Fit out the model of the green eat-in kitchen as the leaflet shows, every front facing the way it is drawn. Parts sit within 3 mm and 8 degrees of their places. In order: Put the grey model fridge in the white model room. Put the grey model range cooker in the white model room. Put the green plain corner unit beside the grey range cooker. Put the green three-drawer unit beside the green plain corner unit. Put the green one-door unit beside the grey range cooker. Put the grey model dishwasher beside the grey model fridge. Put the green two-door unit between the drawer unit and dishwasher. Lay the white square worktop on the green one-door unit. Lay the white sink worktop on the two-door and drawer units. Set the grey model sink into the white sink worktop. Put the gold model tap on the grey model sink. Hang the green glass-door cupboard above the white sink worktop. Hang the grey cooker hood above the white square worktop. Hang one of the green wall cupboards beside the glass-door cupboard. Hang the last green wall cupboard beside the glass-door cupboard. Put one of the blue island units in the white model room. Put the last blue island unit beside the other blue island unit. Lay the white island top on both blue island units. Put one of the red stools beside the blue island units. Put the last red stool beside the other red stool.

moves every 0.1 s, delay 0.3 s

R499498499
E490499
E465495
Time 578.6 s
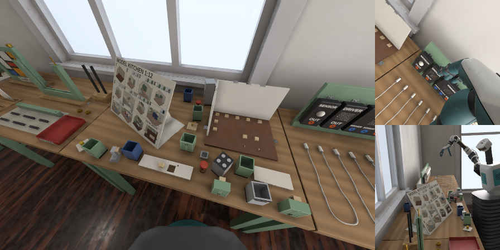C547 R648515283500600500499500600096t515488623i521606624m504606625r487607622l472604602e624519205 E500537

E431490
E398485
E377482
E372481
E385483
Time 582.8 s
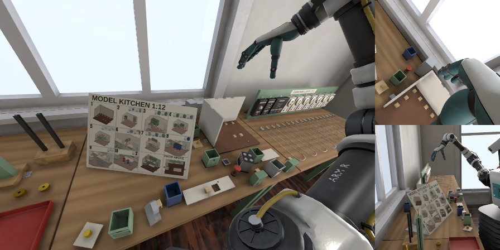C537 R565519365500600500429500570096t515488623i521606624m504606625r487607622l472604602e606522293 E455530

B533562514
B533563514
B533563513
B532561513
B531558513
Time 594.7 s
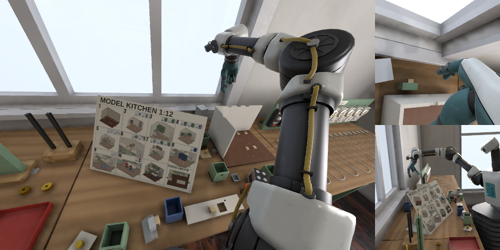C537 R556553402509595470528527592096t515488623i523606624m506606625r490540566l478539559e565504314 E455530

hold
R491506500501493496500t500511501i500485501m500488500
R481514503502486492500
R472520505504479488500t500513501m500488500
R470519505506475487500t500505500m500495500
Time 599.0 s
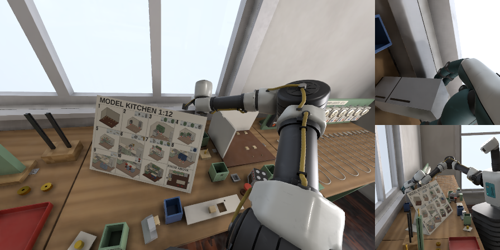C537 R534588409550582529450500587071t515504625i523590625m506590625r490540566l478540559e579526319 E455530

Rt500504500i500495500m500495500
Rt500504500i500495500m500495500
Rt500504500i500495500m500495500
Rt500504500i501500500m500499500
Rt500509499i500497499m500497499r500500499l501500499
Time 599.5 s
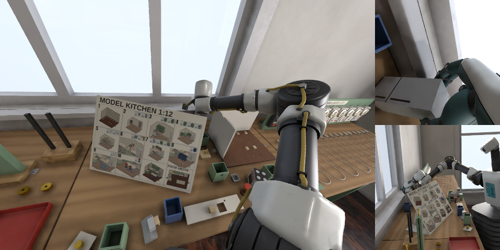C537 R534588409550582529450500587057t515510625i523582625m506582625r490540566l478540559e579526319 E455530

Rt501519498i499492499m500492498r500500497l501500498
Rt502525495i499486498m499487497l501500497
Rr500500497
R500492498t502526495i499485498m499485497r500500497l500500498
R500483497r500500497l500500498
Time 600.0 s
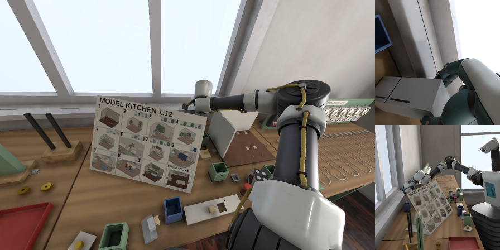C537 R534588409550582529450500587052t515513624i524580625m507580625r490540565l479540558e579526319 E455530

R500470496501499500500t501526495r500500497l500500498
R501458494500497500500
R498449492500493500500r500501497l500501498
R493444490500488500500
R487442489500484500500
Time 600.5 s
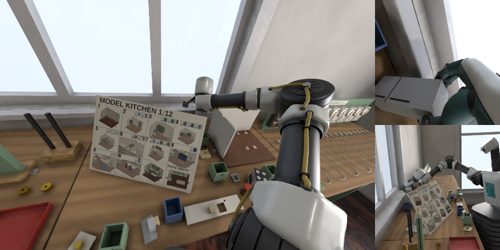C537 R534583409550582529450500586050t516513624i524579625m506578625r490540560l479540555e580525318 E455530

R482442489500482500500r499501498l500501498
R479443488500482500500
R476444488501482500500
R476446488500483500500t500527495r500502499
R477448489500485500500
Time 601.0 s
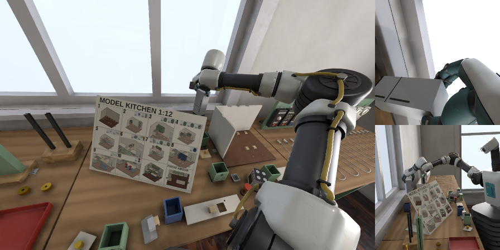C537 R530558406543582538433500575050t516513624i524579625m506578625r490541557l478541552e583516311 E455530

R480453490500488500500
R484460491500491500500
R490472493500494500500
R495485496
hold
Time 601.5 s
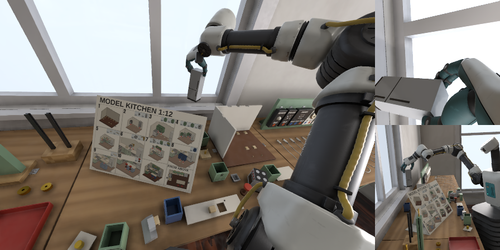C537 R518534401531581549416500554050t515513624i524578625m506578625r490543556l478542551e573495301 E455530

hold
hold
hold
hold
R500498497
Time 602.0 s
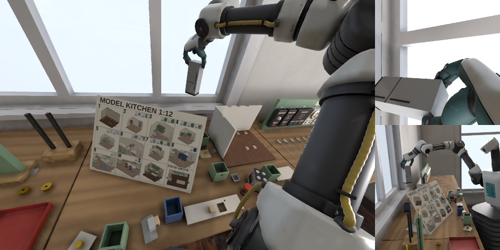C537 R516527400529582550413500550050t515513624i524578625m506578625r490543556l478542551e568490298 E455530

hold
hold
hold
hold
B498498501
B495495501
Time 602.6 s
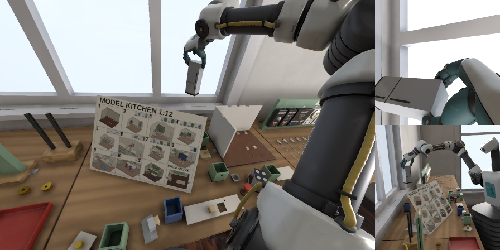C537 R516527400529582550413500550050t515513624i524578625m506578625r490543556l478542551e568490298 E455530

B492492502
B489490503
B487487504
B485485505
B482483506
B479481506
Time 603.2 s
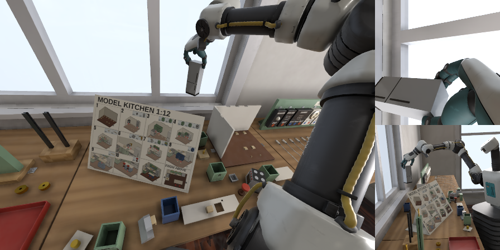C537 R516527400529582550413500550050t515513624i524578625m506578625r490543556l478542551e569490298 E455530

R501497497 B477478507
B475475507
B474474508
B472472509
B470470510
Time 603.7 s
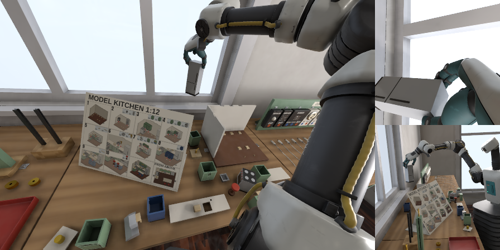C537 R516527400529581550413500550050t515513624i524578625m506578625r490543556l478542551e569490298 E455530

B468468510
B466467510
B465466510
B464465511
B463463511
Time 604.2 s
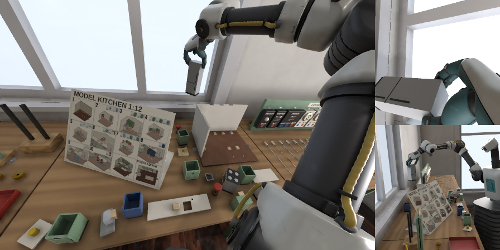C537 R516527400529582550413500550050t515513624i524578625m506578625r490543556l478542551e569490298 E455530

B462463512
B461462512
B461462512
B461462511
B461461512
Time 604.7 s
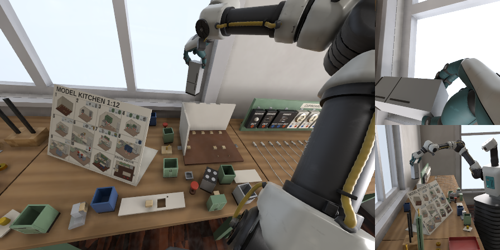C537 R516527400529582550413500550050t515513624i524578625m506578625r490543556l478542551e569490298 E455530

B460461512
B461461512
Ri498486498m501486496 B461462512
B463463512
B463464511
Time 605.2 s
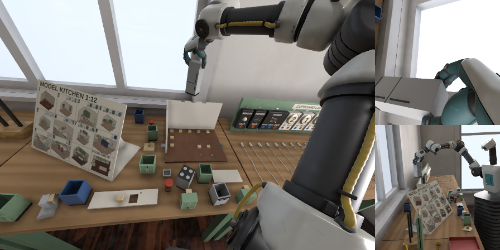C537 R516527400529582550413500550050t515513624i524578625m506578625r490543556l478542551e568490298 E455530

B464464511
B465466511
B466467510
B468468510
B470470509
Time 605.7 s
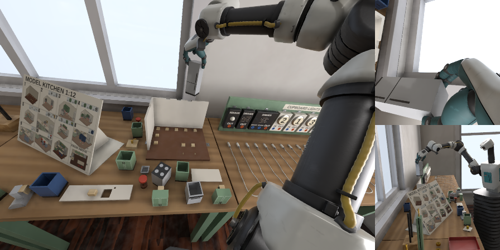C537 R516527400529582550413500550050t515513624i523578625m507578625r490543556l478542551e568490298 E455530

B471472509
B473474508
B475475508
B477478507
B479480506
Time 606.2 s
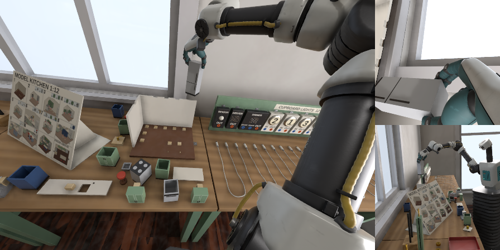C537 R516527400529582550413500550050t515513624i523578625m507578625r490543556l478542551e568490298 E455530

B482482505
B485485505
B487488504
B489490503
B492492502
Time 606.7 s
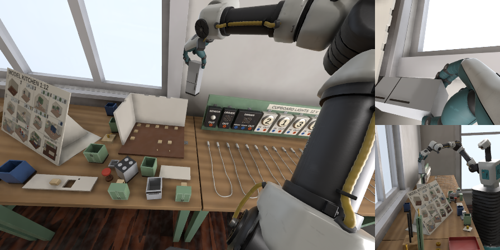C537 R516527400529582550413500550050t515513624i523578625m507578625r490543556l478542551e568490298 E455530

B495494502
hold
hold
hold
hold
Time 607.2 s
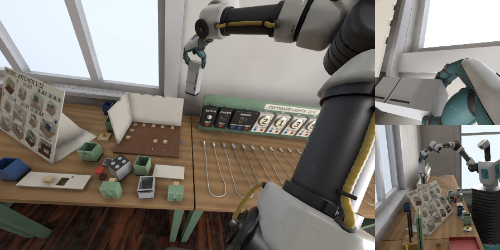C537 R516527400529582550413500550050t515513624i523578625m507578625r490543556l478542551e568490298 E455530

hold
hold
hold
hold
R493506489500493500500
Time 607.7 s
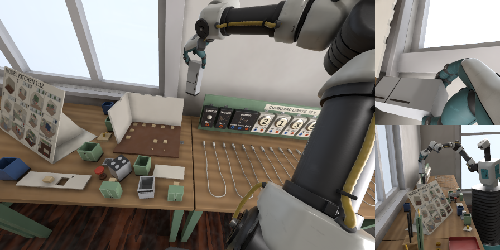C537 R516527400529582550413500550050t515513624i523578625m507578625r490543556l478542551e569490298 E455530

R487515480500485500500
R482523472501476500500t502527495m499486496
R481526471501471500500
R480533476501470499500
R481540484500473499500
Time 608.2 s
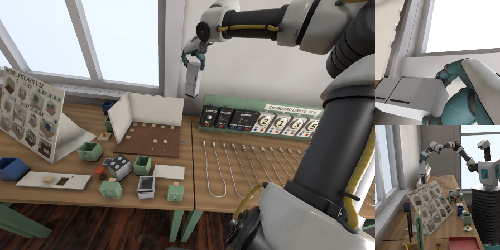C537 R514530397525582552409500542050t515513624i523578625m507578625r490543556l478542551e572492297 E455530

R481548495500483500500
R482552503
R483554507
R484552507
R485548506
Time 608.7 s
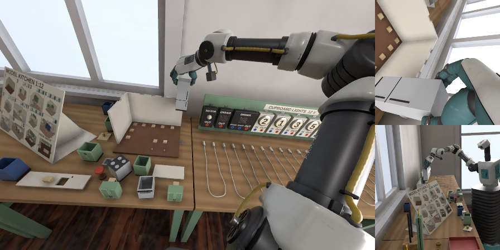C537 R503548389501581559400501501050t516513625i523578625m507578625r490543556l478542551e580502303 E455530

R486542505
R489533504
R491525502
R495513501
R498504499
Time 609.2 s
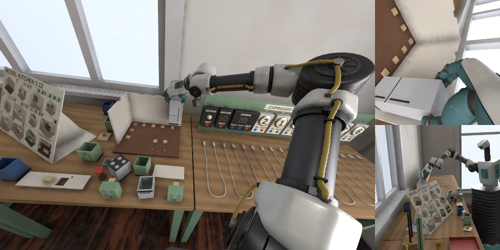C537 R496573393500581559400501500050t516513625i523578625m507578625r490543556l478542551e577512313 E455530

R500498498
hold
hold
R501500501499499499500
R502502504
